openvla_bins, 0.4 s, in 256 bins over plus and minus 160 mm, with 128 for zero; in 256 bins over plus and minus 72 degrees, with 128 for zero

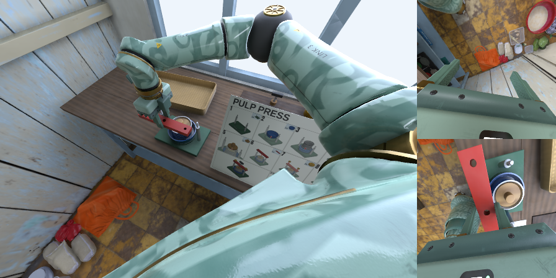R -159 -65 492, 0 53 85, 42 -77 48, 34. L -599 224 127, 0 53 85, -88 40 -25, 110. Base. Head -28 58. Camera 556, 0 -53 -85

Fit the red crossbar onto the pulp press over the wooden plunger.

136 119 134 128 128 128 54 128 128 128 128 128 128 255 128 128 128 128 128
